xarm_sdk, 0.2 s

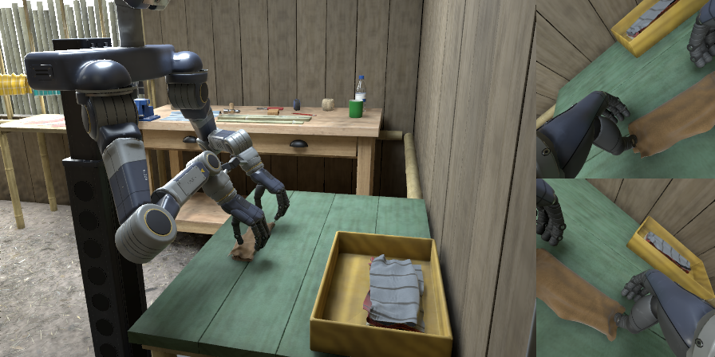R 341 -39 49, -5 8 -100, 100 6 -5, 35, tips 15 22 124, 21 72 125, 4 72 125, -12 73 122, -28 75 109. L 343 155 49, -5 -7 -100, -100 6 5, 36, tips 15 -21 125, 21 -72 125, 4 -72 125, -13 -73 122, -28 -75 109. Base. Camera 681 -1103 580, -25 92 -30, 97 25 -2
right.set_servo_cartesian([340.7, -39.0, 49.5, -177.3, -4.7, 93.0])
right.set_gripper_position(311)
right.move_thumb(15.1, 21.8, 124.4)
right.move_index(20.9, 71.8, 125.0)
right.move_middle(4.4, 71.9, 125.2)
right.move_ring(-12.1, 73.3, 121.6)
right.move_little(-27.8, 74.6, 109.1)
left.set_servo_cartesian([343.4, 155.2, 49.1, 177.2, -4.2, -93.4])
left.set_gripper_position(319)
left.move_thumb(15.0, -21.2, 124.6)
left.move_index(21.3, -72.5, 125.2)
left.move_middle(4.1, -72.2, 125.0)
left.move_ring(-12.5, -72.9, 121.8)
left.move_little(-27.7, -75.0, 109.1)
base.move(0.0, 0.0, 0.0)

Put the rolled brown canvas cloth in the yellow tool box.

right.set_servo_cartesian([341.6, -40.9, 48.1, -177.4, -4.7, 93.0])
right.set_gripper_position(312)
right.move_thumb(15.2, 21.4, 124.5)
right.move_index(20.9, 72.0, 125.0)
right.move_middle(4.4, 72.0, 125.2)
right.move_ring(-12.1, 73.2, 121.6)
right.move_little(-27.8, 74.5, 109.1)
left.set_servo_cartesian([344.3, 153.3, 48.6, 177.2, -4.2, -93.4])
left.set_gripper_position(321)
left.move_thumb(15.1, -20.7, 124.0)
left.move_index(21.2, -71.9, 125.3)
left.move_middle(4.1, -71.9, 125.0)
left.move_ring(-12.6, -72.9, 121.8)
left.move_little(-27.6, -74.6, 109.1)
